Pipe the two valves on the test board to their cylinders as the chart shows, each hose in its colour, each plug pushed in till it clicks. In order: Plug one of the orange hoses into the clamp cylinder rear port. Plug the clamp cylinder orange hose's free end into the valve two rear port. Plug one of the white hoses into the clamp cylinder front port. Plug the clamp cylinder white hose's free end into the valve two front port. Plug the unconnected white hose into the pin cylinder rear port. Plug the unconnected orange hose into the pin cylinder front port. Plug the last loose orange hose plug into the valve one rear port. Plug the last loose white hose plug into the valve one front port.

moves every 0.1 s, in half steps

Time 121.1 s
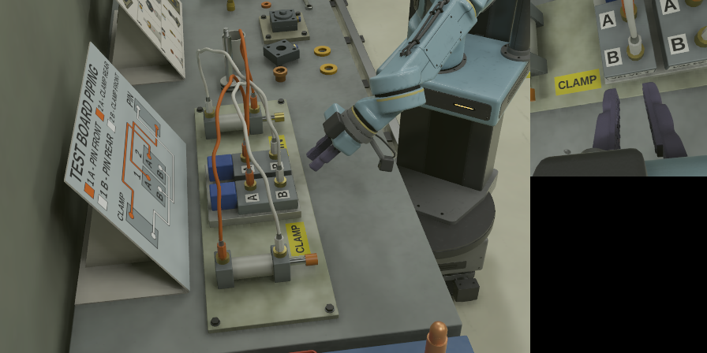C539 R517701505430571492488500599021e595650577

R579452486
R579450484
R569454486
R555462490
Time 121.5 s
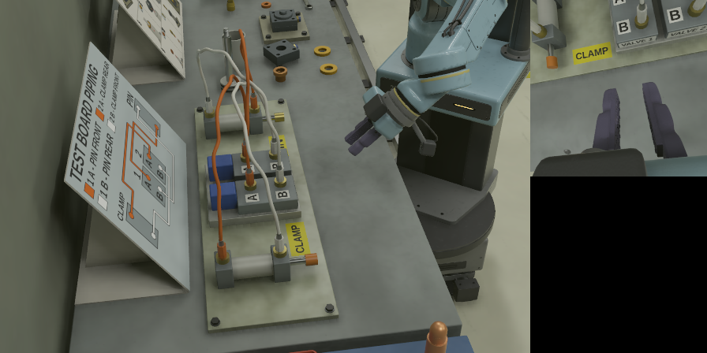C539 R533690502430571492488500599021e604646579

R537476492
R516490496
hold
hold
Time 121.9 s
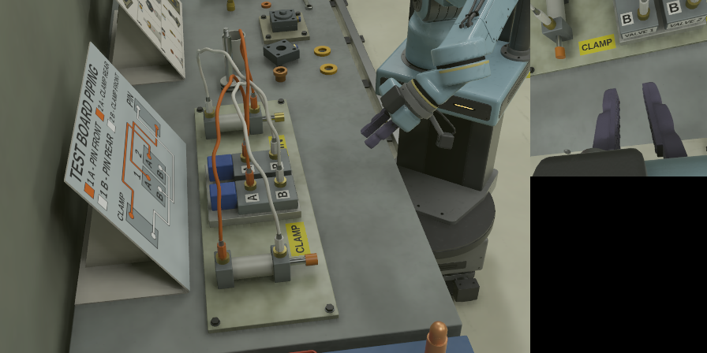C539 R538687501430571492488500599021e606645579

hold
hold
hold
hold
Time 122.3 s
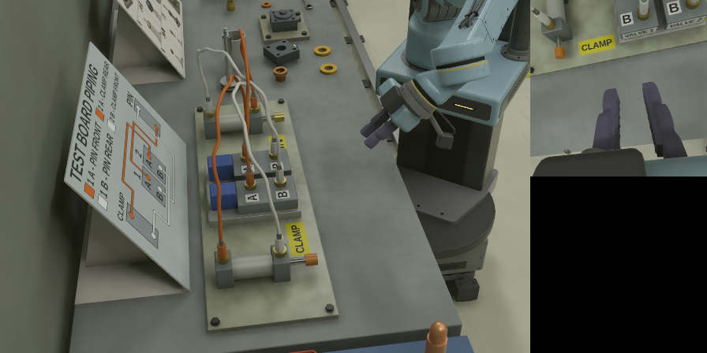C539 R538687501430571492488500599021e606645579

hold
hold
hold
hold
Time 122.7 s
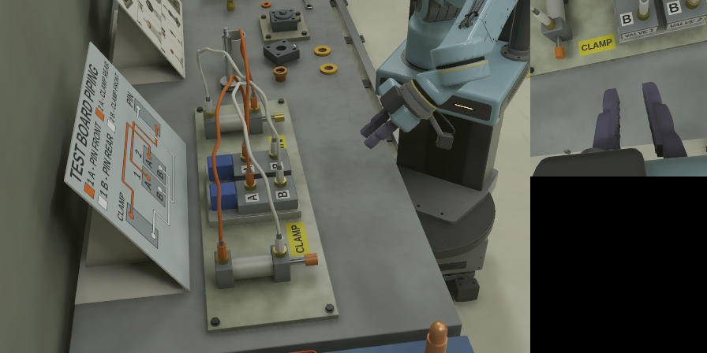C539 R538687501430571492488500599021e606645579

done
